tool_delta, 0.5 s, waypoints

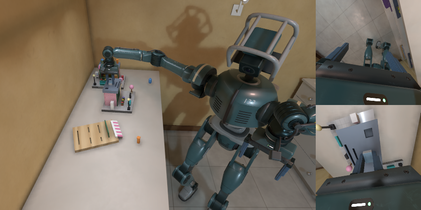R -264 684 1125, 0 100 0, -100 0 0, 23. L 371 514 391, 0 100 0, -73 0 68, 110. Base. Camera 1624, 5 60 80, 100 -7 0

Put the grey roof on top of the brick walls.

R500500507500500500492 L500500500
